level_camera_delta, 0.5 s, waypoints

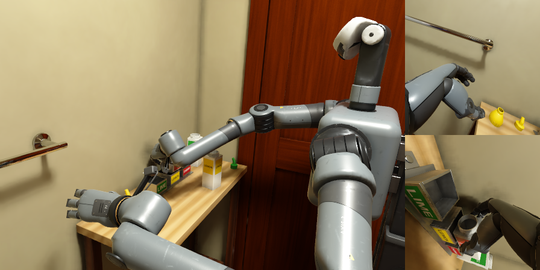R -120 434 1060, 35 66 66, -88 0 47, 70, tips 17 3 124, 27 89 124, 6 90 125, -16 90 121. L -238 363 616, -25 52 82, 97 19 17, 69, tips 17 -4 124, 27 -89 125, 6 -90 125, -16 -91 121. Base. Camera 521, 1 28 96, 100 -4 0

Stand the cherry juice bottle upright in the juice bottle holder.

R504510508500500500500t500500500i500500500m500501500r500500500 L500500499500500500501t500500500i500500500m500500500r500500500 B500500500
